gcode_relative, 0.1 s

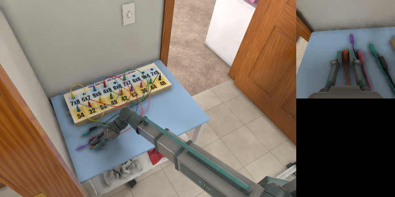R 718 -236 19, 64 51 -57, 63 -78 0, 22. Base. Camera 378 222 1030, 11 -62 -78, -98 -20 2

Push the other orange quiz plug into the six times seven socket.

G91 G1 X0.0 Y0.0 Z0.0 A0.0 B0.0 C0.0 S11.6
